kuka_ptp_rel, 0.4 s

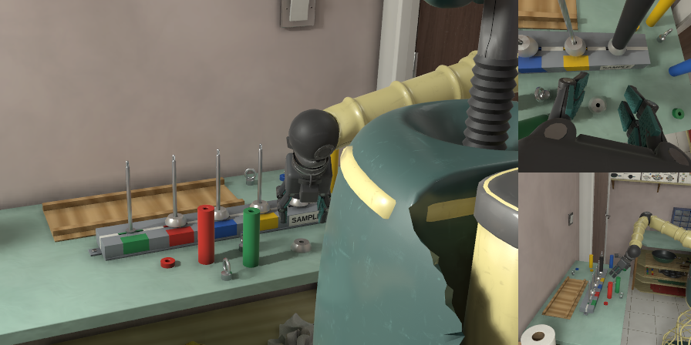R joints 104 40 72 128 63 87 111, 664 -106 79, 50 -18 -85, -35 -94 0, 62. Torso joints 547. Base. Camera -542 507 709, 85 -37 -38, -39 -92 2

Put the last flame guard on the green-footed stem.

PTP_REL {A1 -0.83, A2 0.02, A3 -0.92, A4 0.19, A5 -1.75, A6 -0.79, A7 0.52}
